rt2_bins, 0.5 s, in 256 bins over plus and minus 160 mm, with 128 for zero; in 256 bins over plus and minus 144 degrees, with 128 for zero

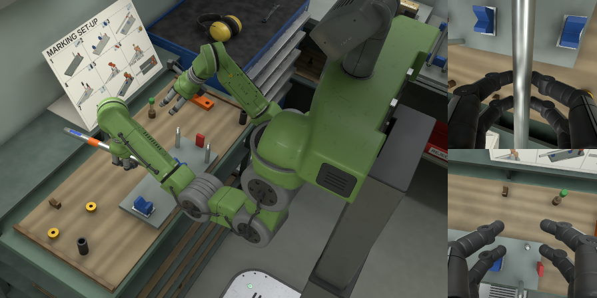R 553 -113 248, 49 8 -87, 17 -99 0, 43, tips 18 -29 147, 18 30 147, -18 30 146, -18 -30 147. L 551 96 174, 3 -27 -96, -10 96 -27, 13, tips 18 14 146, 18 -15 146, -18 -15 146, -18 14 145. Base. Camera -72 826 1315, 27 -60 -75, -86 -50 10

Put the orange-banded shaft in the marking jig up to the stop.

0 128 128 128 128 128 128 167 128 128 128 128 128 128 128 128 128 128 128 128 105 122 128 128 128 100 255 128 128 128 128 128 128 128 128 128 128 128 128 128 128 128
